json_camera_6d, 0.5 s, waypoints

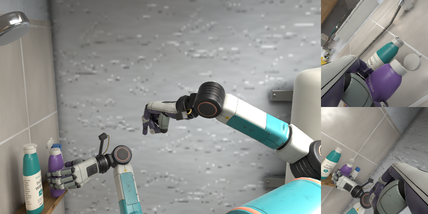R -41 74 870, -44 79 42, -69 -60 41, 0, tips 22 45 80, 18 50 119, 6 37 87, -9 32 78, -19 32 70. L -343 208 968, -99 10 10, 7 -24 97, 54, tips 16 -12 123, 21 -82 123, 4 -80 123, -13 -83 120, -28 -79 107. Camera 2015, 0 -98 -21
{"right": {"position": [-0.041, 0.074, 0.870], "rotation": [-0.573, 0.112, -0.812, -0.692, -0.597, 0.405], "gripper": 0.000, "thumb": [0.022, 0.045, 0.080], "index": [0.018, 0.050, 0.119], "middle": [0.006, 0.037, 0.087], "ring": [-0.009, 0.032, 0.078], "little": [-0.019, 0.032, 0.070]}, "left": {"position": [-0.343, 0.208, 0.968], "rotation": [-0.120, -0.965, -0.231, 0.069, -0.241, 0.968], "gripper": 0.054, "thumb": [0.016, -0.012, 0.123], "index": [0.021, -0.082, 0.123], "middle": [0.004, -0.080, 0.123], "ring": [-0.013, -0.083, 0.120], "little": [-0.028, -0.079, 0.107]}}

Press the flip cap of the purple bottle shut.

{"right": {"position": [-0.095, 0.094, 0.907], "rotation": [-0.574, 0.112, -0.811, -0.690, -0.600, 0.406], "gripper": 0.000, "thumb": [0.022, 0.045, 0.080], "index": [0.018, 0.050, 0.119], "middle": [0.006, 0.036, 0.087], "ring": [-0.009, 0.031, 0.078], "little": [-0.019, 0.032, 0.070]}, "left": {"position": [-0.176, 0.229, 0.947], "rotation": [-0.122, -0.974, -0.193, 0.372, -0.225, 0.901], "gripper": 0.039, "thumb": [0.017, -0.049, 0.111], "index": [0.021, -0.060, 0.121], "middle": [0.004, -0.068, 0.121], "ring": [-0.013, -0.078, 0.119], "little": [-0.027, -0.078, 0.107]}}
